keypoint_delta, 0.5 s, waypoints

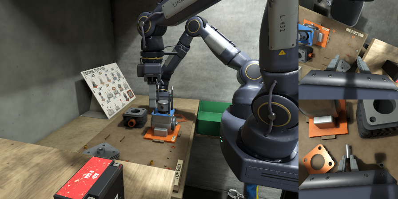R 51 410 998, -13 90 -42, -95 0 30, 12. L 8 191 577, 0 100 1, -2 1 -100, 56. Base. Camera 1242, 0 31 95, 100 1 0

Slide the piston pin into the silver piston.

R520390460489501503511501496 L500500500 B500500500
